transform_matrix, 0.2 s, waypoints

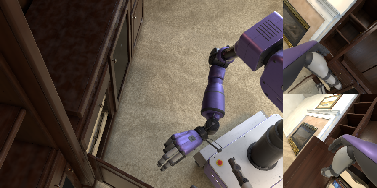R 646 -239 151, 76 1 -65, 65 1 76, 110, tips 27 13 218, 41 150 219, 11 150 219, -17 70 116, -37 69 105. L 654 11 656, 2 -98 -17, -100 -3 5, 168, tips 26 18 216, 37 -182 218, 7 -183 219, -22 -184 213, -49 -181 180. Camera 1098 128 1872, -29 -42 -86, -84 54 1
right matrix: -0.012 0.651 0.759 0.646 1.000 0.009 0.009 -0.239 -0.001 0.759 -0.651 0.151; gripper: 0.110; thumb: 0.027 0.013 0.218; index: 0.041 0.150 0.219; middle: 0.011 0.150 0.219; ring: -0.017 0.070 0.116; little: -0.037 0.069 0.105
left matrix: 0.049 -0.999 0.017 0.654 -0.173 -0.026 -0.985 0.011 0.984 0.045 -0.174 0.656; gripper: 0.168; thumb: 0.026 0.018 0.216; index: 0.037 -0.182 0.218; middle: 0.007 -0.183 0.219; ring: -0.022 -0.184 0.213; little: -0.049 -0.181 0.180

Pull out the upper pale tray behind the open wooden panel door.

right matrix: 0.049 0.666 0.745 0.655 0.999 -0.032 -0.037 -0.287 -0.001 0.746 -0.666 0.142; gripper: 0.111; thumb: 0.026 0.013 0.218; index: 0.042 0.150 0.219; ring: -0.017 0.069 0.115
left matrix: 0.048 -0.999 0.018 0.654 -0.173 -0.026 -0.985 0.010 0.984 0.044 -0.174 0.656
